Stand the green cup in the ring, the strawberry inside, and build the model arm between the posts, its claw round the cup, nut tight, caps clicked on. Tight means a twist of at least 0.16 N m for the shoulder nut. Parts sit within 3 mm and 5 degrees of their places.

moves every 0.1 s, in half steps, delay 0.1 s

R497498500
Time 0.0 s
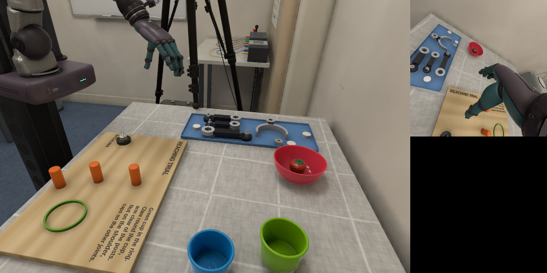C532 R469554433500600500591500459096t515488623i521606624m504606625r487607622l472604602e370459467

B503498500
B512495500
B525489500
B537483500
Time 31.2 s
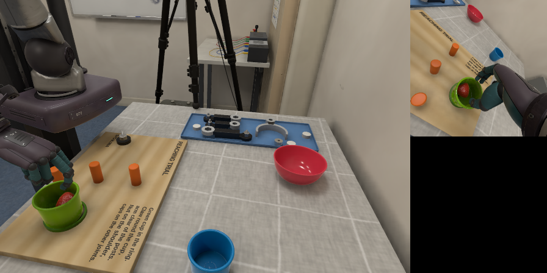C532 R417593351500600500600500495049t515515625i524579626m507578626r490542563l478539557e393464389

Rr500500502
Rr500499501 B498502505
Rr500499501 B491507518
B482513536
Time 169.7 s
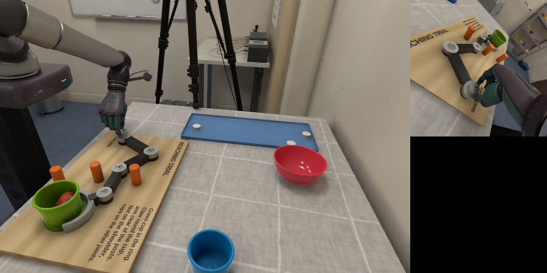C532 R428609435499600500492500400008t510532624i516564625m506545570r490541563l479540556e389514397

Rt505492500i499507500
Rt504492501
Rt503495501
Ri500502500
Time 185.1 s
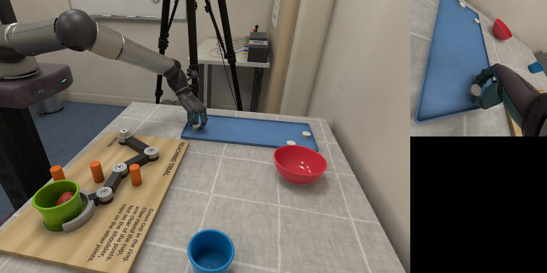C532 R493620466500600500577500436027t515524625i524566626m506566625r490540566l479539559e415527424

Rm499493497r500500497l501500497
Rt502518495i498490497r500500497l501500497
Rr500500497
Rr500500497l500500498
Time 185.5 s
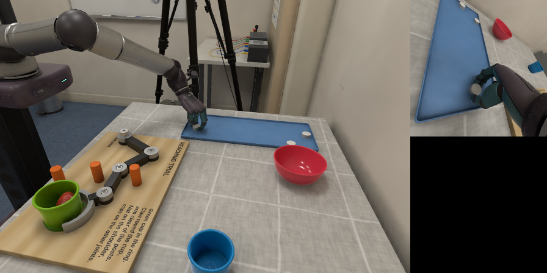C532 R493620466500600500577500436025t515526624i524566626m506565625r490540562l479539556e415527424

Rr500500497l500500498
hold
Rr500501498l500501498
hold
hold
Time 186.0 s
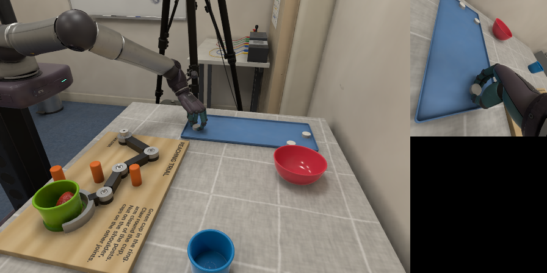C532 R493620466500600500577500436025t515526624i524566625m506565625r491541558l479540552e415527424

Rr499501499l500501499
hold
R500494500
R500474500r500501499l500501499
R497446499
R494412494
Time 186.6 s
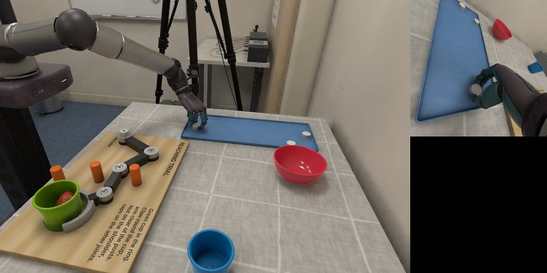C532 R493618466500600500577500436025t515526624i524566625m506565625r490542557l478542551e415527424

R488388486500498500500e470436478
R475380466500494500500e452428458
R461388441498490501500e434428438
R444416414500486500500
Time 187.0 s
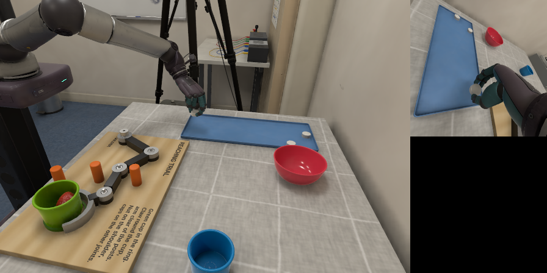C532 R491601463501600500578500437025t515526624i524566625m506565625r490542556l478542551e411517421

R432446396500484500500
R424472384500484500500
R421488379500484500500e389468412
R420496377500484500500e385476419
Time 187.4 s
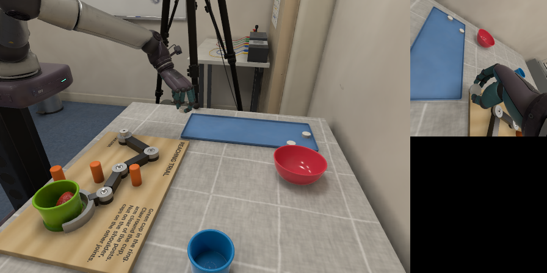C532 R480592446501600500583499444025t515526624i524566625m506565625r490542556l478542551e396507407

R420500377501484502500e382482425
R421502379501484502500e381484435
R423506383500486500500e383490443
R429516395500486500500e397498453
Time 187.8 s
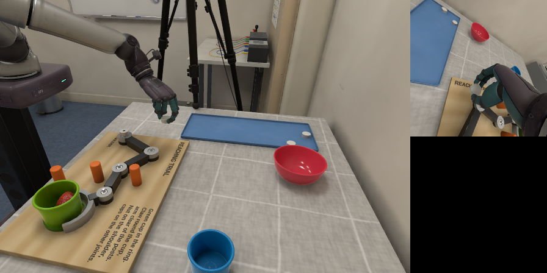C532 R467592426500600500588500452025t515526624i524566625m506565625r490542556l478542551e377503394

R441528412500488500500e418508462
R459540441e450520470
R475548466
R488538486500498500500
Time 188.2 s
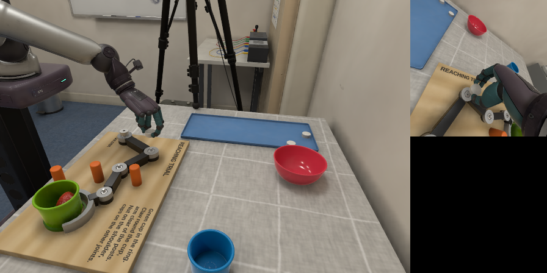C532 R458597412500600500591500458025t515526624i524566625m506565625r490542556l478542551e362503387

hold
hold
hold
hold
hold
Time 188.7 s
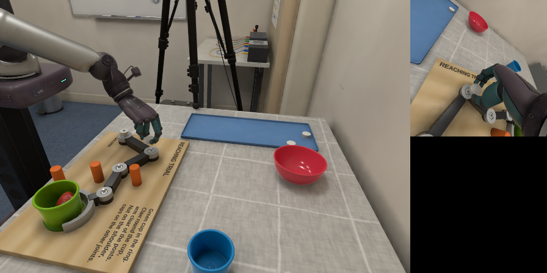C532 R458601411500600500591500458025t515526624i524566625m506565625r490542556l478542551e361506386

hold
R499498503
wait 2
R501510502
R504522503503500501500
R504530503
R504528503
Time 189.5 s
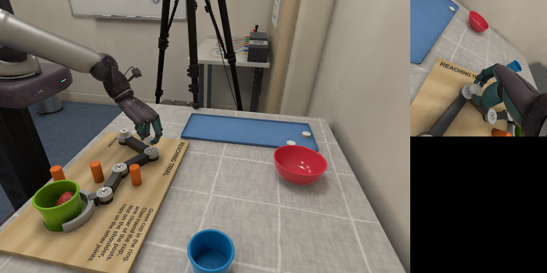C532 R458602411500600500591500458025t515526624i524566625m506565625r490542556l478542551e362507385

R499520503
hold
hold
hold
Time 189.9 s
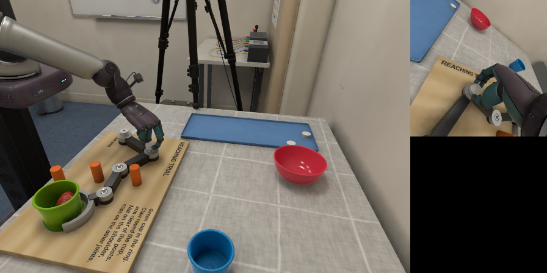C532 R458606411500600501591501458025t515526624i524566625m506565625r490542556l478542551e364510385

hold
R498500501502500499500
R497502499
R497504499
R497506499502500499500
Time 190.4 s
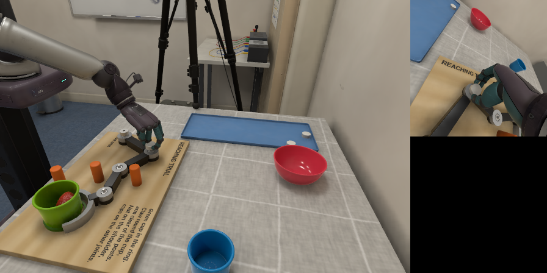C532 R458607411500600502591501458025t515526624i524566625m506565625r490542556l478542551e363510385

R498508501
R498508501
R498506501
R498506501
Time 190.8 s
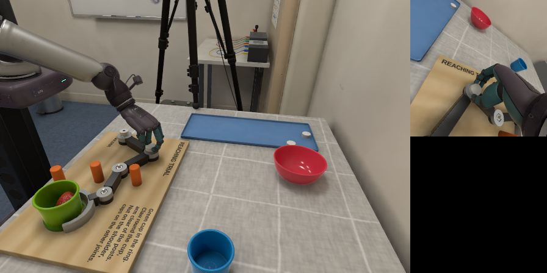C532 R458608411500600503591501458025t515526624i524566625m506565625r490542556l478542551e363511384

hold
hold
hold
Rt501517495i499489497m501494498r500501499
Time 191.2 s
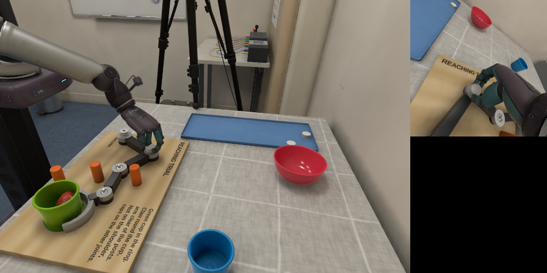C532 R458609411500600503591501458025t515526624i524566625m506565625r490542556l478542551e364512384

hold
hold
Rt503526491i497485495m499489496r500500501l500500501
R497500499t505535486i497480493m499484494
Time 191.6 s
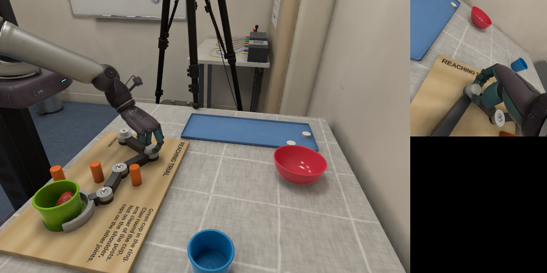C532 R458609411500600503591501458024t514526624i524566625m507566625r490543556l478542550e364512384

R497504499i497480493e497512495
R497510499i497479493r499500499
R496512500t506535485m499484493
R494516501
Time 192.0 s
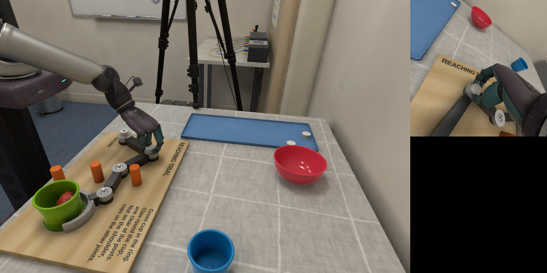C532 R458609411501600503591501458023t513527624i525565626m506565625r490543556l478542551e363513383

R494518501
R495520503
R495520503
hold
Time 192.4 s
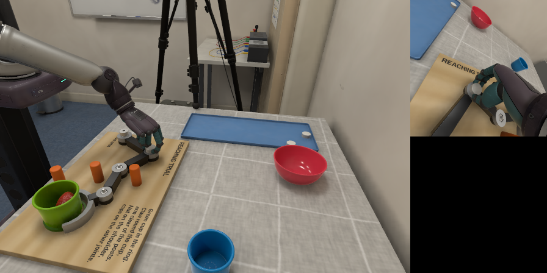C532 R458610411501600502591500458022t513528624i526565626m506565624r489543556l478542551e363514383

Rt506534486i496481493r500501500
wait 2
R498508501t503518495i497490497m500492497
R500500500t501500500i500500501m500499500r500499500
R500500500t500498500i500502500m500502500
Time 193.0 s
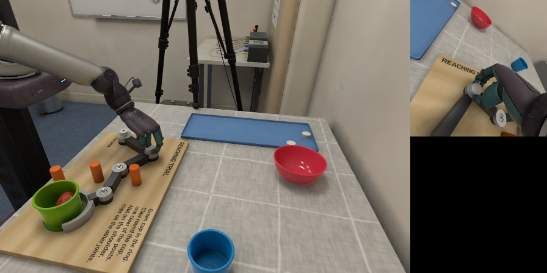C532 R458610411501600502591500458023t512527624i525565625m506565624r490543556l478542551e363513383

R500500500t500497500i500504500m500504500
Rt501495500i500509500m500508501r500499502l500499501
Rt502495500i499509500m500508501r500500504l501497503
Ri499504500m500505501r500499503l500499503
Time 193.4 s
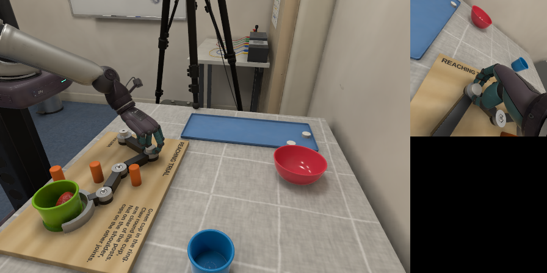C532 R458610411501600503591501458032t513523624i525570626m506569625r490542557l478542552e364513383

Rt502498500m500501500r500499506l501499505
R498490501t502500501i499499500
R498474501i499499500r500499505l501499504
R506466499t500501500r500500502
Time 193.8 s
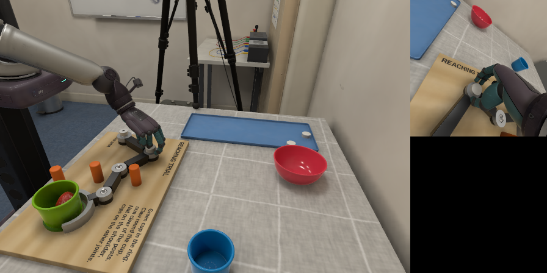C532 R458610411500600503591501458040t515519624i524574626m506573625r490541563l478539557e364513384

R519470494497500499500r500500501e509486509
R533484489496500500500e522500506
R538496486e528510505
R531506490e524514503
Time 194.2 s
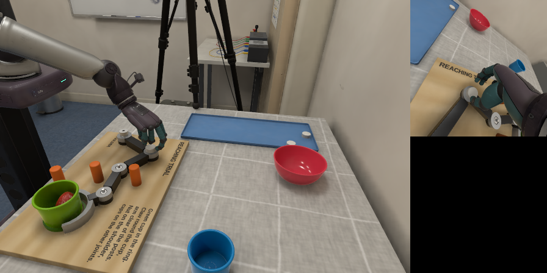C532 R461605410501600502591500458038t515520624i524573626m506573625r490540566l479539559e364510385

R517510493
R505512497
R500514500t500501500
R497518499t500502500
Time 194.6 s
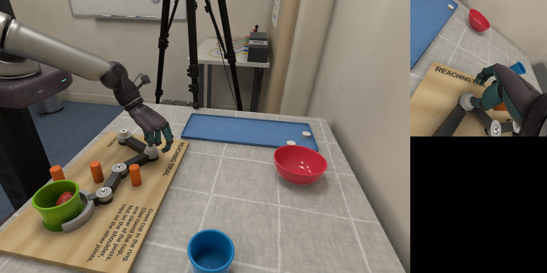C532 R465606408500600501591500458039t515519624i524573626m506573625r490540566l479539559e367512385

R497522499
R497522499t501504501
R497524499
R497520499t501504501
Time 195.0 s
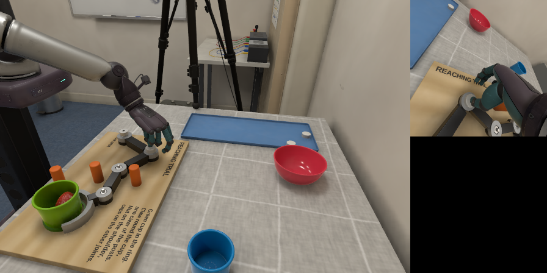C532 R465607408500600501591501458040t514519624i524573626m506573625r490540566l479539559e368512385

R497512499
R497506499t502504500
R497498499t502504500
R497496499
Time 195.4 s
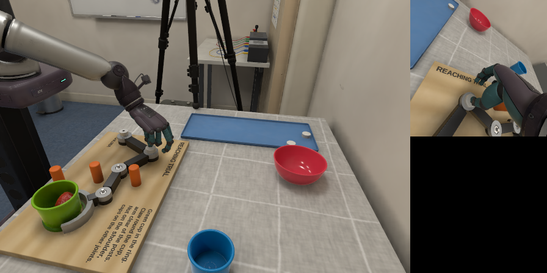C532 R465607408499600502591502458039t514520625i524573626m506573625r490540566l479539559e368512386

Rt503504500
hold
hold
Rt499499500
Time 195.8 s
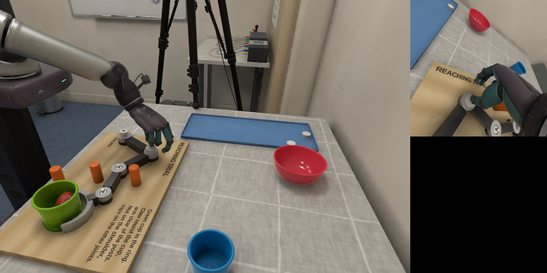C532 R465606408500600501591501458035t516523625i524573626m506573625r490540566l479539559e368511386

Rt499497500
R498494501
R498474501t499498500e492488502
R498450501e486474508
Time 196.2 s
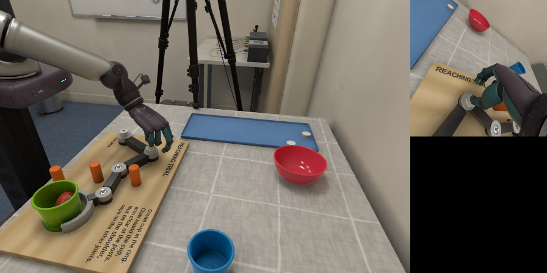C532 R465606408500600501591500458037t516521625i524573626m506573625r490540566l479539559e367511386

R498428501e479460511
R498422501e478454514
R498440501e486466512
Re492482507
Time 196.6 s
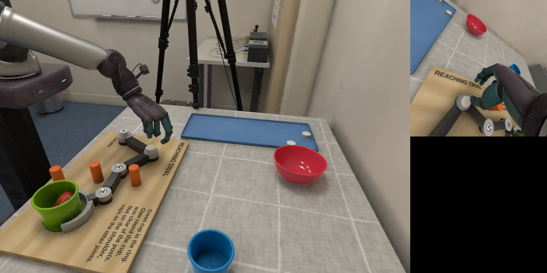C532 R465597408500600501591500458038t515521625i524573626m506573625r490540566l479539559e364506387

R498488501
hold
hold
hold
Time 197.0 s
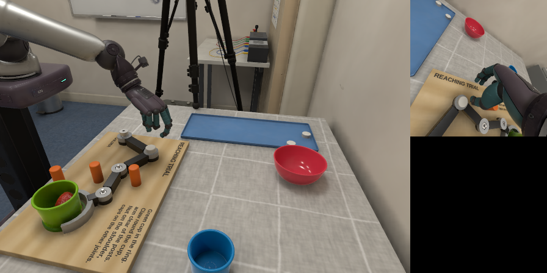C532 R465593408500600501591500458038t515521625i524573626m506573625r490540566l479539559e363503388

R498494501
R498482501e503484501
R498466501e503468501
R498456501e504458500
R498462501e504462498
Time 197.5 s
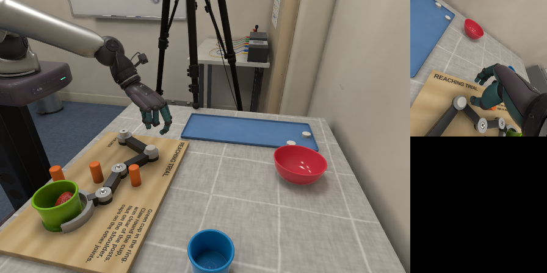C532 R465589408500600501591500458038t515521625i524573626m506573625r490540566l479539559e363501388

R498476501e502478499
hold
hold
hold
hold
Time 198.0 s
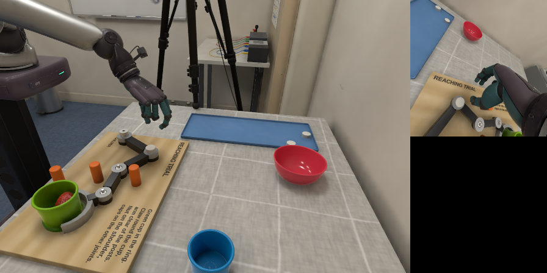C532 R465586408500600501591500458038t515521625i524573626m506573625r490540566l479539559e363496388

hold
B501500500
B507498500
B518496500
B531493500
B543490500
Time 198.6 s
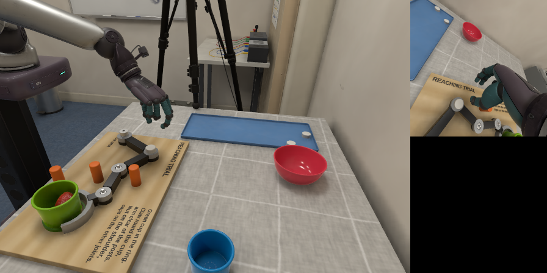C532 R467585407501600501591500458038t515521625i524573626m506573625r490540566l479539559e366496387

B553488500
B559486500
B563486500
B565485500
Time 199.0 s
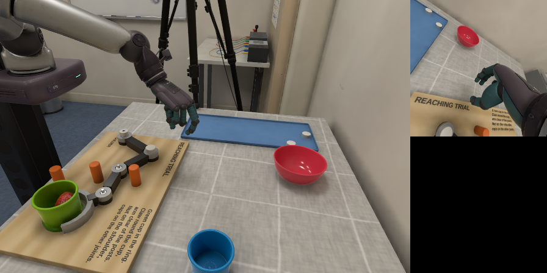C532 R487585399500600501591500458038t515521625i524573626m506573625r490540566l479539559e386496378

B564485499
B560486499
B554488500
B546490500
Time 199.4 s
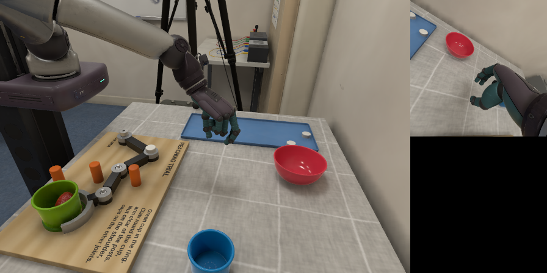C532 R513586388500600501591500458038t515521625i524573626m506573625r490540566l479539559e411496368

B536492500
B524494500
B511497500
hold
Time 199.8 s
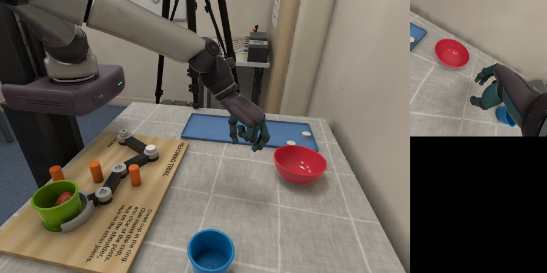C532 R528586381500600501591500458038t515521625i524573626m506573625r490540566l479539559e425496361

hold
hold
hold
hold
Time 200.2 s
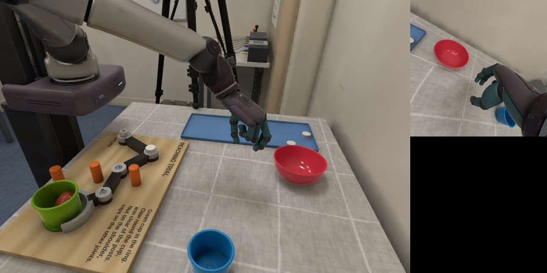C532 R527585381500600501591500458038t515521625i524573626m506573625r490540566l479539559e426496361

hold
hold
R514500517t500499500i500501500m500501500
R532502537500498500500
R555506563500494500500
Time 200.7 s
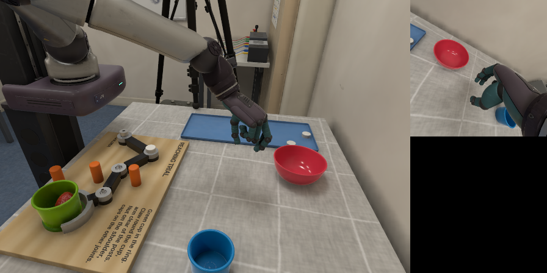C532 R528585381500600501591500458038t515521625i524573626m506573625r490540566l479539559e427496361

R571506580500490500500
R581508595500488500500e592530532
R587508601499486498500e598536538
R589508604499484498500e599540544
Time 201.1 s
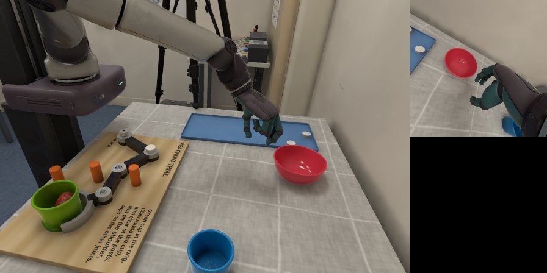C532 R539587393500600501593500462039t515520625i524574626m506574625r490540566l479539559e439499365

R590508603497484499500e597538552
R591508605500484500500
R591510605500484500500
R590508603499482498500
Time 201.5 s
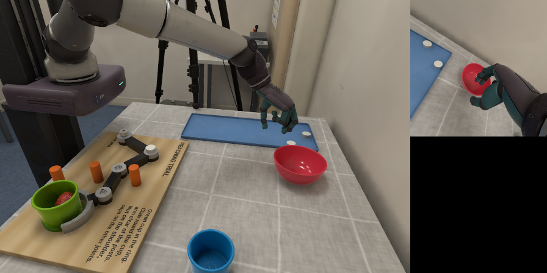C532 R554588410500600500596500471039t515520625i524574626m506574625r490540566l479539559e455505373

R590508603499482498500
R590508603499482498500
R590508603499484498500
R590512603499484498500
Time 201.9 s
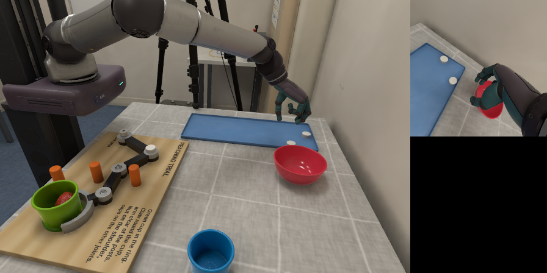C532 R569590427499600500598501480039t515520625i524574626m506574625r490540566l479539559e469512385

R588518603501484497500
R584532595501484497500
R574548585501484497500
R556566565499488498500
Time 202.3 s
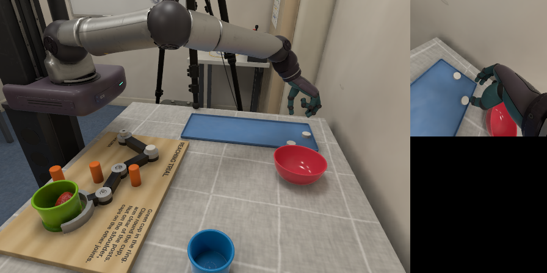C532 R584593444500600500599500490039t515520625i524574626m506574625r490540566l479539559e481521402

R536578542499490498500
R518576520
R507566505
R500542500
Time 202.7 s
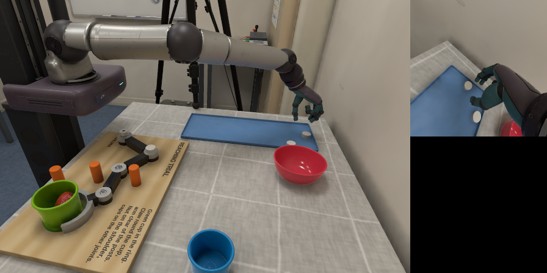C532 R592605453500600499600500496039t515520625i524574626m506574625r490540566l479539559e486533414

R499520498
hold
hold
hold
